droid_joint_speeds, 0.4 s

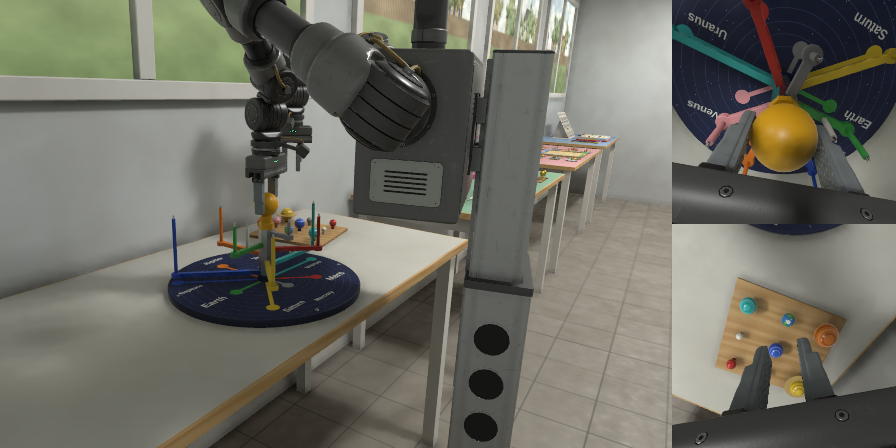R joints 123 52 -126 109 -75 16 -156, 480 -401 232, 0 0 -100, 87 49 0, 26. L joints 123 -16 -122 105 -43 21 -151, 403 -61 194, 0 0 -100, 3 100 0, 54. Torso joints 716. Base. Camera -93 995 469, 29 -92 -26, -95 -30 3

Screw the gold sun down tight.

[0.00, 0.00, 0.00, 0.00, 0.00, 0.00, 0.00, 0.76, 0.00, 0.00, 0.00, 0.00, 0.00, 0.00, 0.01, 0.41, 0.000, 0.000, 0.000, 0.000]
